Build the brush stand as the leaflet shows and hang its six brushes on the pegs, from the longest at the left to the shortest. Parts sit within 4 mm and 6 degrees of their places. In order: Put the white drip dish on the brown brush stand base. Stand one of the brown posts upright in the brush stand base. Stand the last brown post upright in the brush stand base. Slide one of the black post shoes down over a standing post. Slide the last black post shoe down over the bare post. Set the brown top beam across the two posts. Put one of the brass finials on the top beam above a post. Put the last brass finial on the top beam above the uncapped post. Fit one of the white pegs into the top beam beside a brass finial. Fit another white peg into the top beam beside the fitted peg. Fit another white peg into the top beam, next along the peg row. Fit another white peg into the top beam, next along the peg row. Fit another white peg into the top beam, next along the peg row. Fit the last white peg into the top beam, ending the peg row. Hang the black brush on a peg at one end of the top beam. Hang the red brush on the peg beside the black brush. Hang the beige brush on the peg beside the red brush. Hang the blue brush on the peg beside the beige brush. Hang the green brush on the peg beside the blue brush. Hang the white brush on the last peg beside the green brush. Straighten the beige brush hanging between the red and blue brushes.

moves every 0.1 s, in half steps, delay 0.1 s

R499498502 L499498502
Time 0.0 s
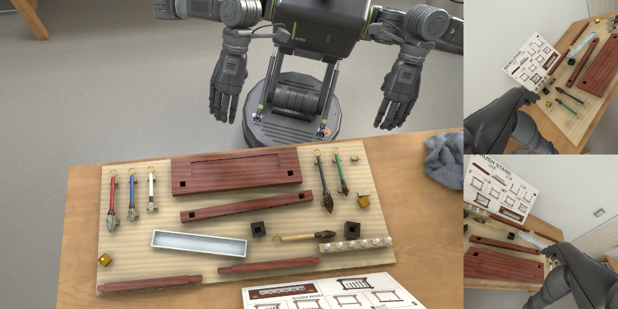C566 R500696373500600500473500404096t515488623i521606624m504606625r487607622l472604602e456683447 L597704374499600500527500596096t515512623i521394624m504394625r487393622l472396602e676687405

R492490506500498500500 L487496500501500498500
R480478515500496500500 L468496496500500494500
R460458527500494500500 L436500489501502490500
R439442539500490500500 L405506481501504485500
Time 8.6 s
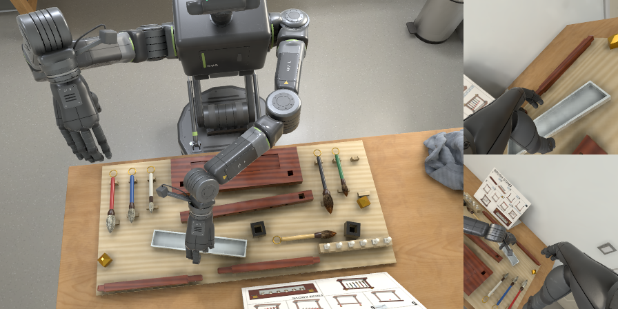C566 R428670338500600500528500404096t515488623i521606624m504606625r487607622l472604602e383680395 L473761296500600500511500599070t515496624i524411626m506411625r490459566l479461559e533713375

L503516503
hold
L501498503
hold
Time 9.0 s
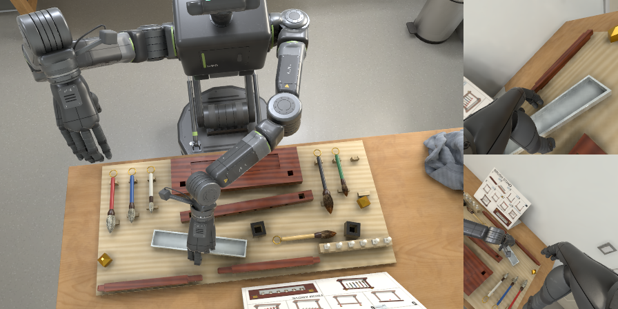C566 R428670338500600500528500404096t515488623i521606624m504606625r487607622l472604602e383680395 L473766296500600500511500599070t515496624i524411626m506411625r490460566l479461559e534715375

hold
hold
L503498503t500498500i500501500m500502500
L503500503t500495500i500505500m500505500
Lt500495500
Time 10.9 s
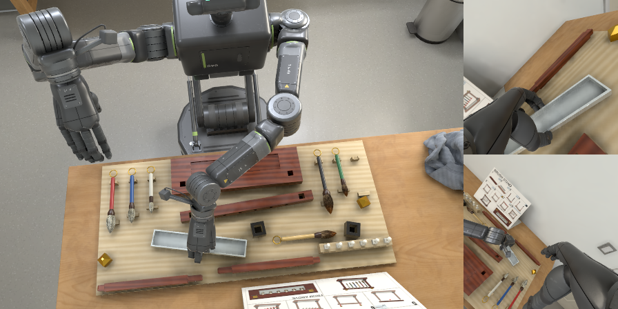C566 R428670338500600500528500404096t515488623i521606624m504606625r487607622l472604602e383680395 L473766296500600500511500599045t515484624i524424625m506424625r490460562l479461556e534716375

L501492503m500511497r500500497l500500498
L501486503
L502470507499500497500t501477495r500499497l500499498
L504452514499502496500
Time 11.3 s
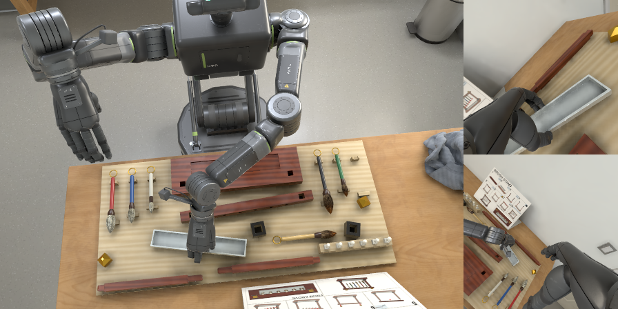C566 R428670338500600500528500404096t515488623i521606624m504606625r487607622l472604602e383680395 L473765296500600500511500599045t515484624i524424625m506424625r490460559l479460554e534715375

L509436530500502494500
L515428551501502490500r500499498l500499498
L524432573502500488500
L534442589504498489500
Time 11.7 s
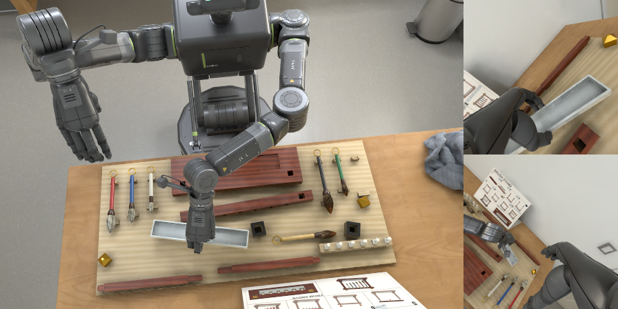C566 R428670338500600500528500404096t515488623i521606624m504606625r487607622l472604602e383680395 L474754302505600500513499599044t515484624i524424625m506424625r490459557l478459552e538709375

L542456601503494491500r499498499e567454508
L546468608504492493500e571456513
L549480611505490497500e571468513
L553490613506488502500e573476516
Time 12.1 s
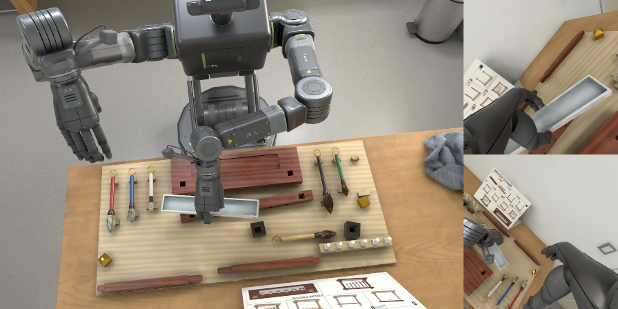C566 R428670338500600500528500404096t515488623i521606624m504606625r487607622l472604602e383680395 L482746321510599502509497600044t515484624i524424625m506424625r490457556l478459551e551700376

L555504613505486504500
L556512611506484506500
L555526607507482511500
L553538595507482511500
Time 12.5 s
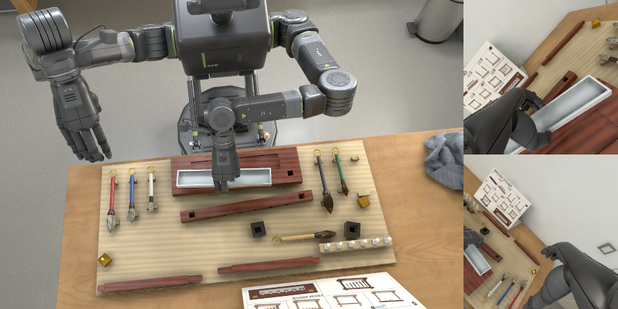C566 R428670338500600500528500404096t515488623i521606624m504606625r487607622l472604602e383680395 L492747342506600505500495600044t515484624i524424625m506424625r490457556l478459551e566697380

L544544576505484510500e549520512
L531538552504488508500
L517526531
L508514515
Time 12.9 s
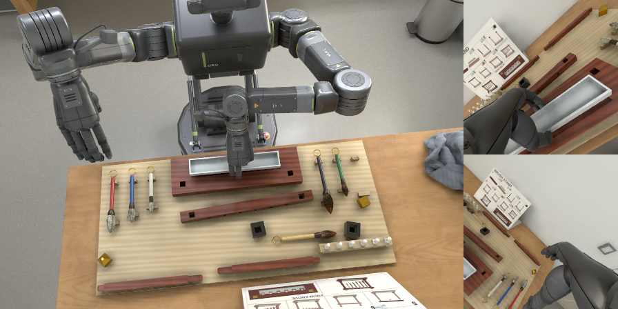C566 R428669338500600500528500404096t515488623i521606624m504606625r487607622l472604602e383680395 L499755356499600507490493599044t515484624i524424625m506424625r490457556l478459551e576700382

L503502505502500501500
hold
hold
Ll501501502
hold
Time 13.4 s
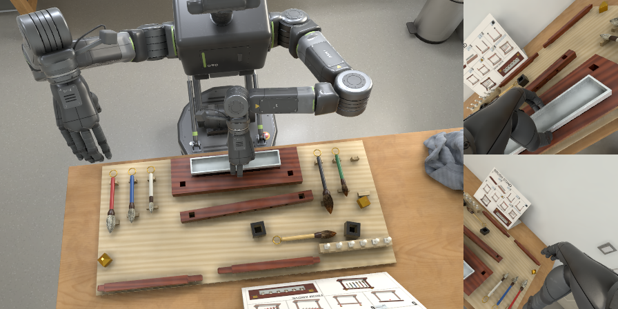C566 R428670338500600500528500404096t515488623i521606624m504606625r487607622l472604602e383680395 L500757356499600508490491599044t515484624i524424625m506424625r490457556l478459552e577701382

hold
Ll501501502
hold
Ll501501501
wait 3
L502498501
L502504501
L502508501502500501500
L502510501
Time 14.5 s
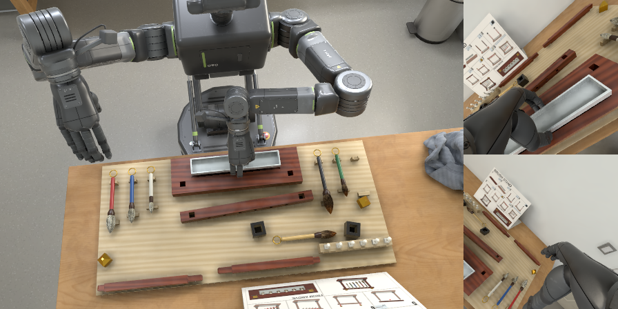C566 R428670338500600500528500404096t515488623i521606624m504606625r487607622l472604602e383680395 L500757356499600509490491599044t515484624i524424625m506424625r490457556l479461553e577702382

L502508501
L502504501
L501500498
L501498496
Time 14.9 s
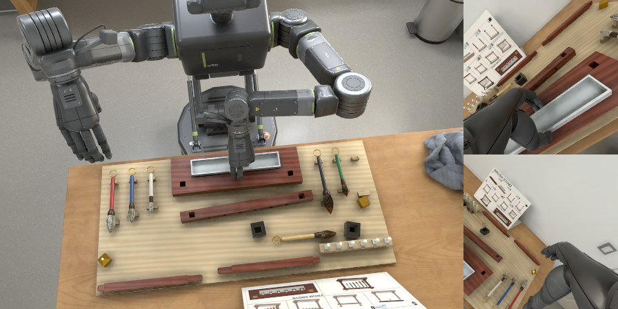C566 R428670338500600500528500404096t515488623i521606624m504606625r487607622l472604602e383680395 L500759356499600510490490599044t515484624i524424625m506424625r490457556l479461553e577703382

L501498498497500501500
L502498501496500501500
L503500505492500499500
L503500505488500498500
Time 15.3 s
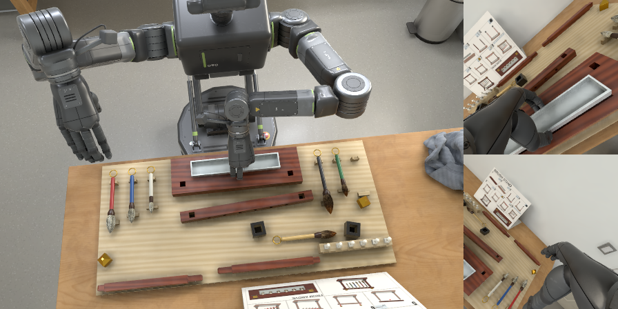C566 R428670338500600500528500404096t515488623i521606624m504606625r487607622l472604602e383680395 L500760355498600508490492599044t515484624i524424625m506424625r490457556l479461553e577703382

L500500506488500498500
L501500504492500499500
L501500504
L503500503
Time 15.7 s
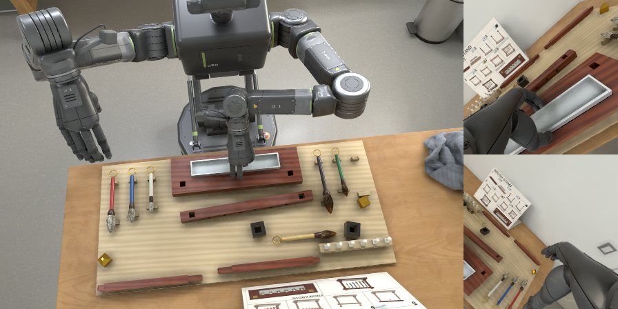C566 R428670338500600500528500404096t515488623i521606624m504606625r487607622l472604602e383680395 L500760356499600501490499599044t515484624i524424625m506424625r490457556l479461553e576703382

hold
L501498503
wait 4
L501498503
L501500503
hold
hold
L501502503t501486498i499507499m500507498l500501501
Lt500498500i500501500m500501500l500500501
Lt500501500i500499500m500499500l500499500
L501500503t500501500i500498500m500498500l500499500
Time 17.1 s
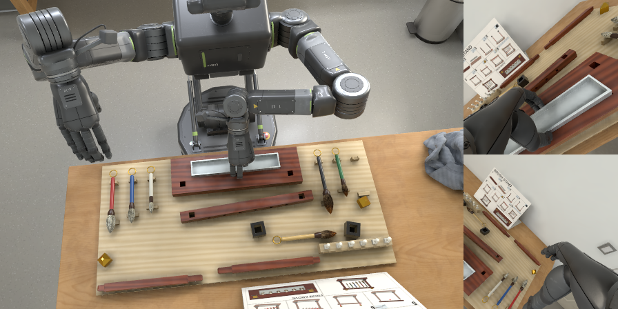C566 R428670338500600500528500404096t515488623i521606624m504606625r487607622l472604602e383680395 L500761356499600501490499599046t515485624i523424625m506424625r490457556l478461554e576704381

L501498503t500502500i500498500m500498500
L501496503t500502500i500497500m500497500
L502492501t500507500i500492500m500492500r500502502l501500501
L502486501t500505500i500491500m500492500r500502504l501501503
L502472501i500495500m500495500r500502507
L503460497500498500500l501501503e498476506
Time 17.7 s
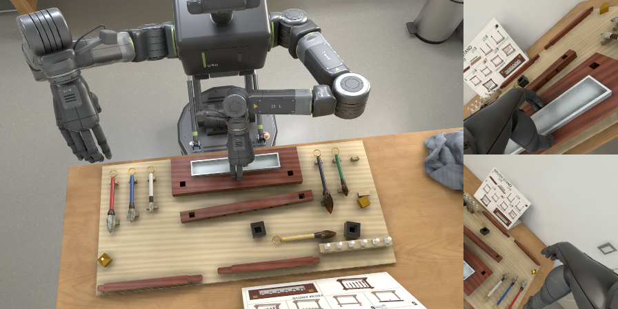C566 R428670338500600500528500404096t515488623i521606624m504606625r487607622l472604602e383680395 L500760356499600501490499599060t515491624i523416625m506416625r490458558l478461555e576703382

L506452481501496496500r500500503e496472505
L511452461504494495500r500500502l501500502e494474504
L519454430505492491500r500500502e487478502
L525460405508490490500r500500502e482484498
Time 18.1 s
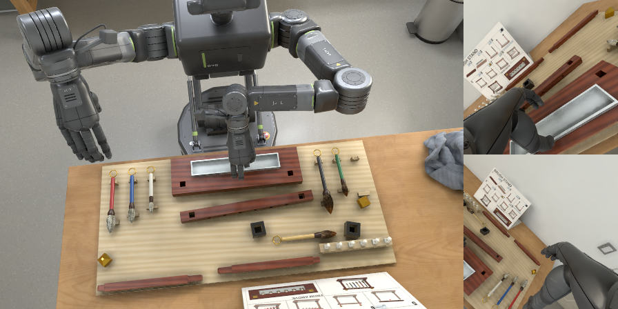C566 R428670338500600500528500404096t515488623i521606624m504606625r487607622l472604602e383680395 L500752352501600502488498599062t515492624i523414625m506414625r490459563l479462558e576698383

L533472387506490489500r500500502l500499501e479496493
L538486380505494491500e480504491
L541496377502496494500
L543500377
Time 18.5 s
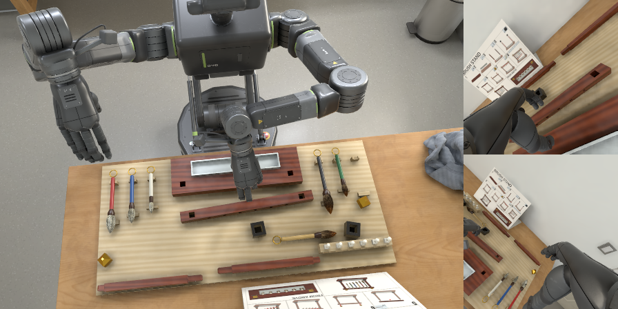C566 R428670338500600500528500404096t515488623i521606624m504606625r487607622l472604602e383680395 L506746332508599508482494598062t515492624i523414625m506414625r490459565l479461559e572697382

L544510380497500501500
L544516380495502503500
L542526381492506506500e473536485
L540532385491508508500e466540482
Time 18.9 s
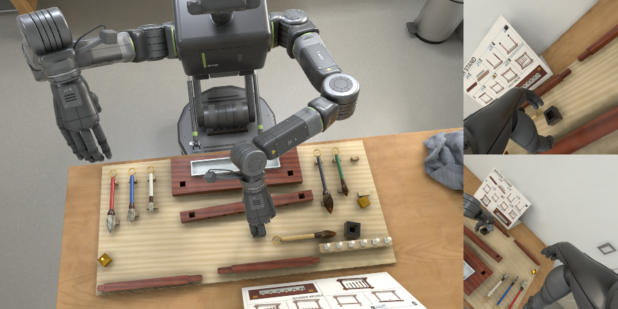C566 R428670338500600500528500404096t515488623i521606624m504606625r487607622l472604602e383680395 L514748308508599508481493598062t515492624i523414625m506414625r490459566l479461559e568702379

L538538392491508509500e463544484
L532540405491508509500e458550486
L524536428491508508500e461540489
L518528453492506506500
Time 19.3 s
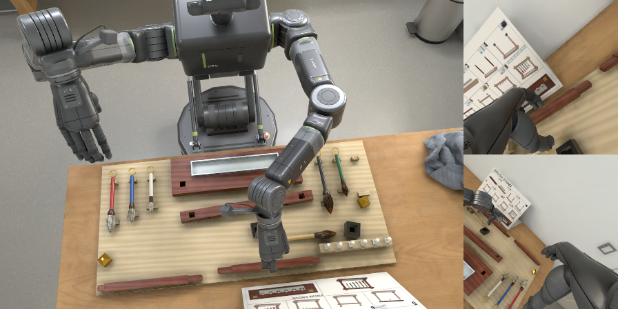C566 R428670338500600500528500404096t515488623i521606624m504606625r487607622l472604602e383680395 L521755287502600504487497599062t515492624i523414625m506414625r490459566l479461559e561709376

L509516478
hold
hold
hold
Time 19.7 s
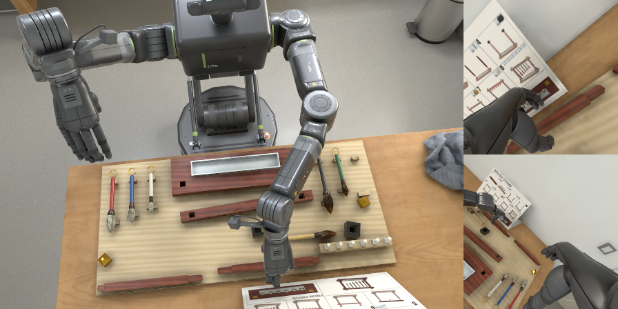C566 R428670338500600500528500404096t515488623i521606624m504606625r487607622l472604602e383680395 L523759280500600501489499599062t515492624i523414625m506414625r490459566l479461559e557713375

hold
L501516503t500495500i500505500m500505500
L501532503
L501534503t500495500i500505500m500505500
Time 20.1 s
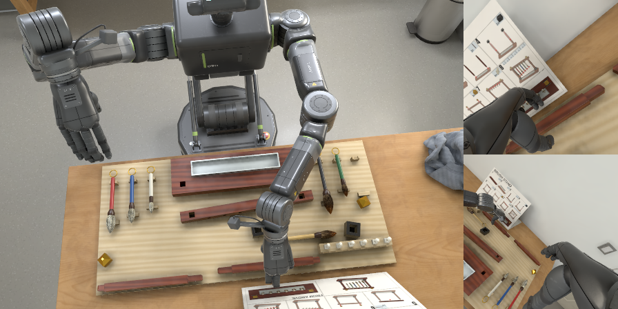C566 R428670338500600500528500404096t515488623i521606624m504606625r487607622l472604602e383680395 L523761280500600500489500599058t515490624i523417625m506417625r490459566l479461559e557713375

L501516503t500496500i500505500m500505500
L501504504t500496500i500505500m500505500
L501502504t500496500i500505500m500505500
L501504503t500496500i500505500m500505500
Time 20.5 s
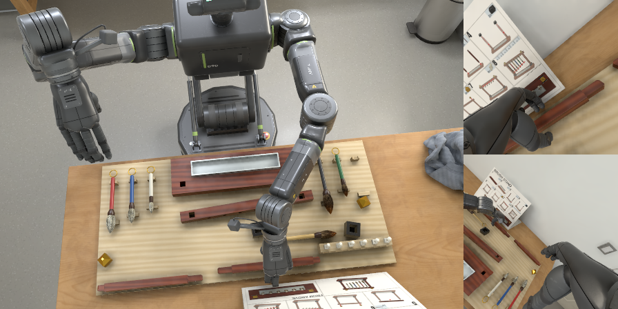C566 R428670338500600500528500404096t515488623i521606624m504606625r487607622l472604602e383680395 L523765280500600500489500599047t515485624i523423625m506423625r490459566l479461559e558716375

L501504503t500496500i500505500m500505500
L501502503t500496500i500505500m500505500
L501502503t500496500i500505500m500505500
L501502503t500496500i500505500m500505500
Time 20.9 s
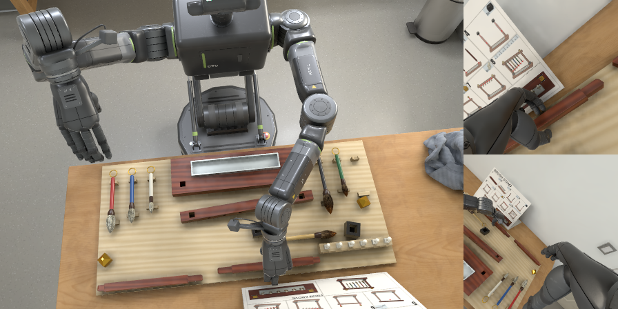C566 R428670338500600500528500404096t515488623i521606624m504606625r487607622l472604602e383680395 L523766280500600500489500599036t515480624i523429625m506429625r490459566l479461559e558717375

L501502503t500496500i500505500m500505500
L501502503t500496500i500505500m500505500
L501502503t500495500i500505500m500505500
Lt500495500i500505500m500505500
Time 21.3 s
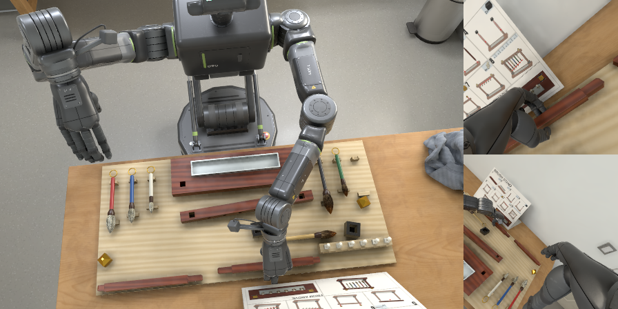C566 R428670338500600500528500404096t515488623i521606624m504606625r487607622l472604602e383680395 L523767280500600500489500599026t515476624i523435625m506435625r490459566l479461559e557717375

Lt500495500i500505500m500505500
Lt500495500i500505500m500505500
Lt500495499i500502499m500502499
Lt501487496i499505498m500505497r500500498l500500498
Lt502479493i498508496m499508495r500500497
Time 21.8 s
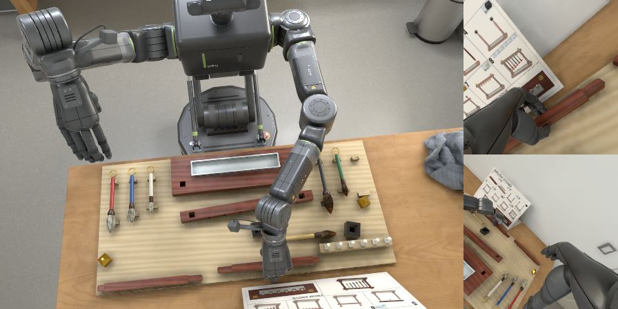C566 R428670338500600500528500404096t515488623i521606624m504606625r487607622l472604602e383680395 L523767280500600500489500599019t515473625i524439626m506439626r490459566l479461559e557717375

Lt502478493i498510497m499509496l501500497
L503494503i499511496m499511496r500500497
L503486503r500500497l501499498
L501474504497500503500l501500498
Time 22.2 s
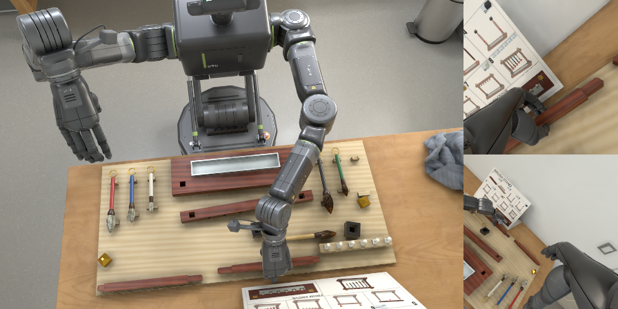C566 R428670338500600500528500404096t515488623i521606624m504606625r487607622l472604602e383680395 L523767280500600500489500599017t515471624i524439625m506439625r490459562l479461556e557717375

L497458508491500508500r500500497l500500498
L498446512482500515500
L500434519473500525500r500499497l500500498e583480521
L503432530466502533500e603486532
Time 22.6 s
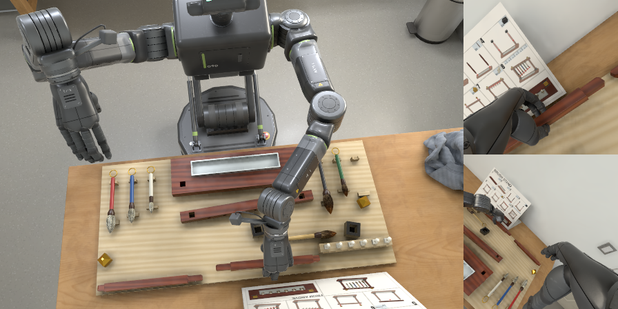C566 R428670338500600500528500404096t515488623i521606624m504606625r487607622l472604602e383680395 L522759280494600493489507599017t515471624i524440625m506439625r490459559l479460554e563715376

L507430542461502540500
L512430552460506544500t502478493i498510497r500499498l500499498
L518432561460508546500
L522430568461512548500
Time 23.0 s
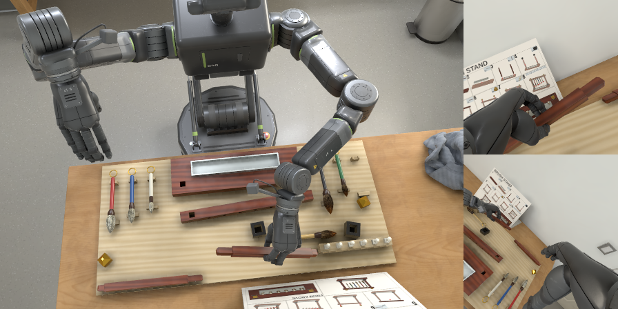C566 R428669338500600500528500404096t515488623i521606624m504606625r487607622l472604602e383680395 L522745288468589468486529595017t515471624i524439625m506439625r490458557l479460552e585714384

L525432576464516551500
L532434582470520553500r499499499l500499500
L537436586476524553500e580540588
L540440589483524551500e572524589
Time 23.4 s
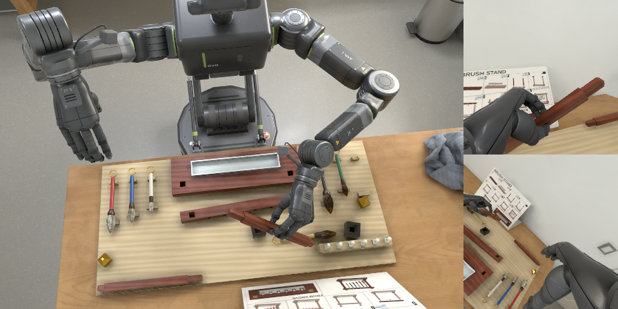C566 R428670338500600500528500404096t515488623i521606624m504606625r487607622l472604602e383680395 L527732302438564455483545588017t515471624i524439625m506439625r490458556l478459551e605723398

L541444592489526551500
L539454591499526548500
L537460586506526544500
L533468578512522540500
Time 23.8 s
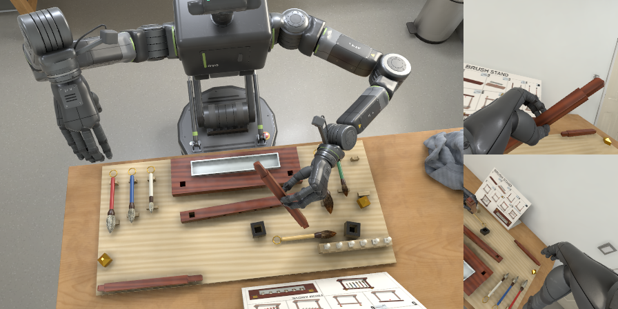C566 R428669338500600500528500404096t515488623i521606624m504606625r487607622l472604602e383680395 L533721319415538464483544588017t515471624i524439625m506439625r489457556l478459551e618726416

L532478570515518537500e523416563
L531488565520516534500e516426558
L530500569527516532500
L528512573532514532500
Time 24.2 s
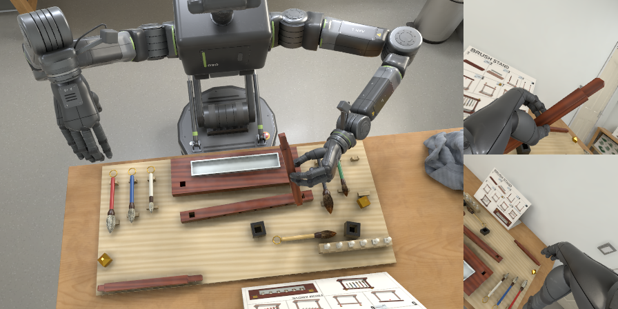C566 R428669338500600500528500404096t515488623i521606624m504606625r487607622l472604602e383679395 L539716333404519479485530594017t515471624i524439625m506439625r489457556l478459551e623713429

L527528570534512530500
L523536563533510528500e513516555
L518538548527506521500e510524541
L511530531519504513500e503522528
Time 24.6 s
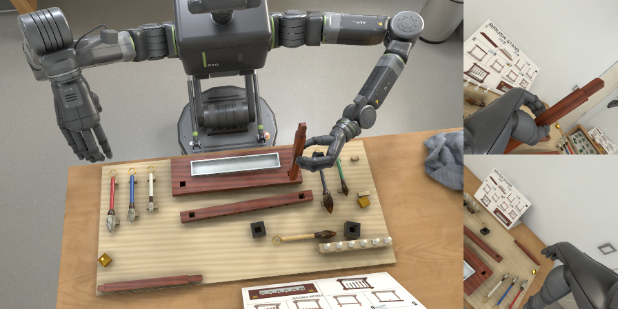C566 R428670338500600500528500404096t515488623i521606624m504606625r487607622l472604602e383680395 L544721347401503488488507599016t515471624i524439625m506439625r489457556l478459551e626710442

L503514516
hold
hold
hold
L500498500500500500500
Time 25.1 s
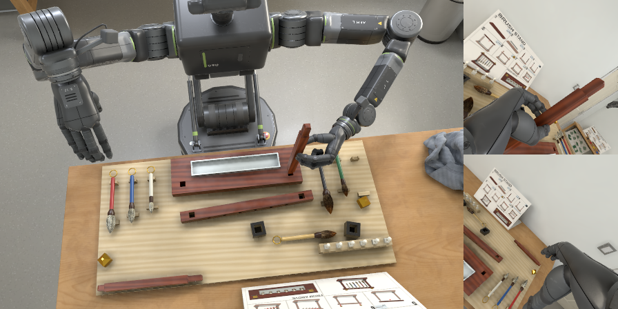C566 R428669338500600500528500404096t515488623i521606624m504606625r487607622l472604602e383680395 L545724350401500490490500599016t515471624i524439625m506439625r489457556l478459551e627713446

hold
Li498511496m500510495l501501502
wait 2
Ll501501501
hold
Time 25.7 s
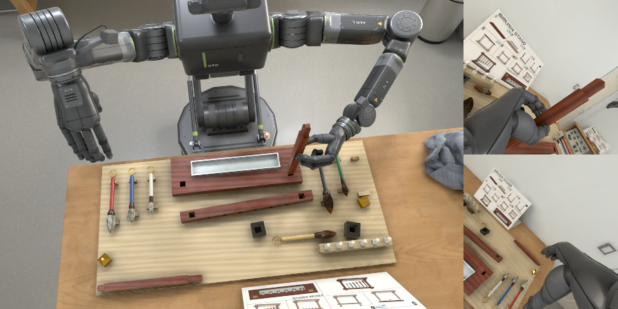C566 R428669338500600500528500404096t515488623i521606624m504606625r487607622l472604602e383680395 L545724350401500490490500599016t515471624i524440625m507439625r489457556l479460553e627713445

Ll502501501
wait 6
L497496501
hold
hold
hold
L499498502
L500502500502498501500
L503504499
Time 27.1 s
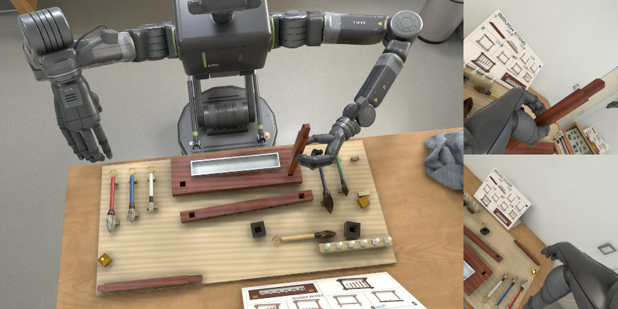C566 R428669338500600500528500404096t515488623i521606624m504606625r487607622l472604602e383680395 L545724349401500490490500599016t515471624i524440625m507439625r490457556l479461553e627713445

L502506501502498501500
L499506502
L499508502
L499510502
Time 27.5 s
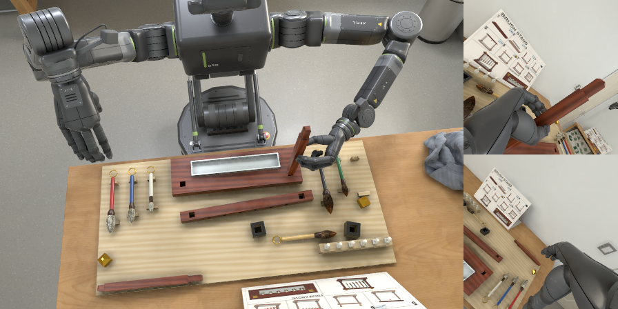C566 R428669338500600500528500404096t515488623i521606624m504606625r487607622l472604602e383680395 L545726349401499488488499599016t515471624i524440625m507439625r490457556l479461553e627714445

L499510502
L499510502
L499510502
L499510502
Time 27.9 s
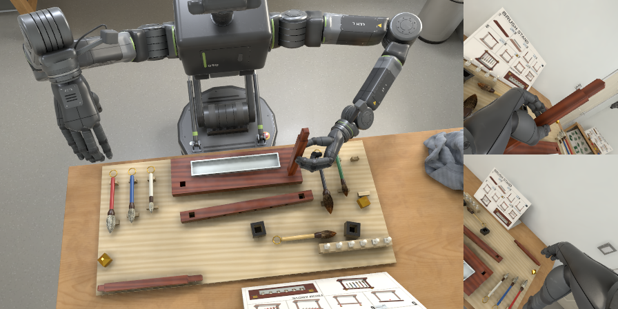C566 R428669338500600500528500404096t515488623i521606624m504606625r487607622l472604602e383680395 L545728349401500488488499599016t515471624i524440625m507439625r490457556l479461553e627715445

L499510502
L499510502
L497510501
L497510501
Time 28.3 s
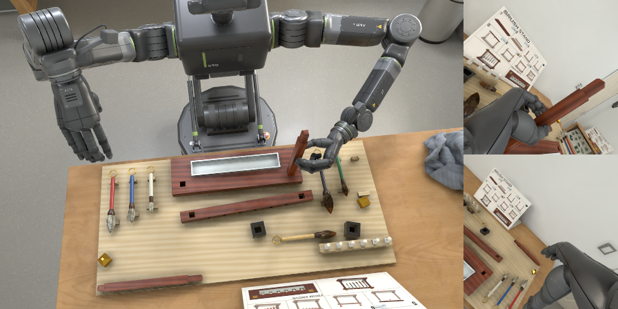C566 R428669338500600500528500404096t515488623i521606624m504606625r487607622l472604602e383680395 L545731349401500488488499599016t515471624i524440625m507439625r490457556l479461553e627715444

hold
hold
L499496502
hold
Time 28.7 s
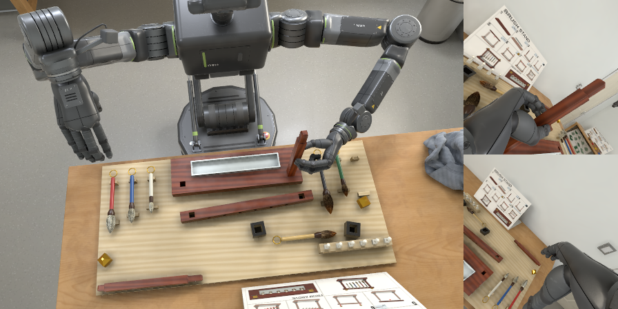C566 R428669338500600500528500404096t515488623i521606624m504606625r487607622l472604602e383680395 L545732349401499488488499599016t516471624i524440625m507439625r490457556l479461553e627716444

L499498502
hold
hold
hold
